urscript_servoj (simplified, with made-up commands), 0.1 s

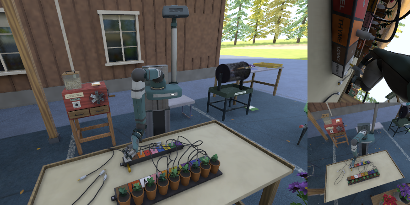R joints 29 72 110 -70 -73, 547 -300 63, 32 -83 -45, 93 36 0, 2, tips 18 34 106, 19 57 108, 6 45 63. Torso joints 792. Base. Camera 1317 -181 712, -93 10 -37, 13 99 -5
servoj([0.5036, 1.2519, 1.9141, -1.2254, -1.2718])
rq_move(250)
set_thumb([0.018, 0.034, 0.106])
set_index([0.019, 0.057, 0.108])
set_middle([0.006, 0.045, 0.063])
set_torso([0.792])
set_base([0.000, 0.000, 0.0000])

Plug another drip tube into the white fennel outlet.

servoj([0.4949, 1.2609, 1.9315, -1.2501, -1.2722])
rq_move(255)
set_thumb([0.020, 0.048, 0.099])
set_index([0.022, 0.043, 0.099])
set_base([0.000, 0.000, -0.0002])
